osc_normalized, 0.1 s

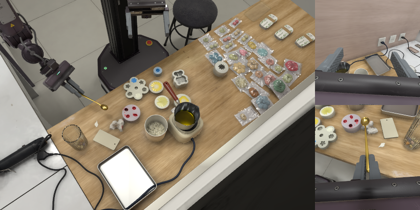R 345 -463 97, 71 30 -64, 40 -92 1, 6. L 455 -219 376, 84 -52 -17, -53 -85 0, 97. Camera 854 -518 937, -32 29 -90, 60 80 4

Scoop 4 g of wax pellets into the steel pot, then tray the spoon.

[0.104, 0.017, 0.093, -0.026, 0.029, 0.108, 0.99, 0.000, 0.000, 0.000, 0.000, 0.000, 0.000, -0.76]
